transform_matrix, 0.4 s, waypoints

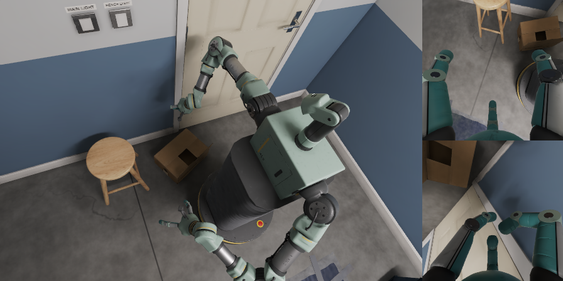R 243 -580 709, 14 -43 -89, 26 -85 46, 9, tips 0 0 147, 16 10 108, -17 9 108. L 471 18 764, 27 -49 -83, -71 -68 17, 142, tips 0 82 147, 71 -41 147, -71 -41 147. Camera 563 161 1931, -30 -35 -89, -91 39 15
right matrix: 0.955 0.261 0.143 0.243 0.297 -0.850 -0.434 -0.580 0.009 0.457 -0.889 0.709; gripper: 0.009; thumb: 0.000 0.000 0.147; index: 0.016 0.010 0.108; middle: -0.017 0.009 0.108
left matrix: 0.655 -0.707 0.266 0.471 -0.542 -0.685 -0.487 0.018 0.527 0.175 -0.832 0.764; gripper: 0.142; thumb: 0.000 0.082 0.147; index: 0.071 -0.041 0.147; middle: -0.071 -0.041 0.147

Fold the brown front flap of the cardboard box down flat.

right matrix: 0.994 -0.106 0.009 0.178 -0.099 -0.950 -0.295 -0.555 0.040 0.292 -0.955 0.631; gripper: 0.010
left matrix: 0.688 -0.710 0.150 0.399 -0.551 -0.645 -0.529 0.019 0.472 0.282 -0.835 0.666
